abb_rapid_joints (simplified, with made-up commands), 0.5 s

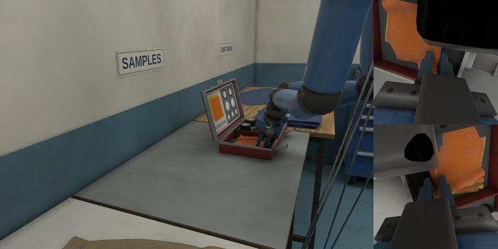R joints 19 -12 99 21 -78 -123, 405 -245 41, 28 28 -92, 93 14 32, 17. L joints -56 12 72 -12 -64 -24, 392 -175 38, 34 -18 -92, -94 -15 -32, 17. Torso joints 798. Base. Camera 0 891 457, 56 -78 -28, -82 -57 -3
T_ROB_R: MoveAbsJ [19.3,-11.7,98.9,21.3,-77.7,-123.0], v10, fine, tool0;
T_ROB_R: g_MoveTo 16.7;
T_ROB_L: MoveAbsJ [-56.0,11.6,72.5,-11.7,-64.0,-24.1], v10, fine, tool0;
T_ROB_L: g_MoveTo 17.0;
Set_torso [797.5];
Set_base [0.0,0.0,0.0];

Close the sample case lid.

T_ROB_R: MoveAbsJ [17.6,-9.3,98.2,18.1,-83.4,-119.0], v30, fine, tool0;
T_ROB_L: MoveAbsJ [-53.8,12.8,72.3,-5.1,-67.1,-27.6], v60, fine, tool0;
Set_base [-0.1,0.0,0.0];
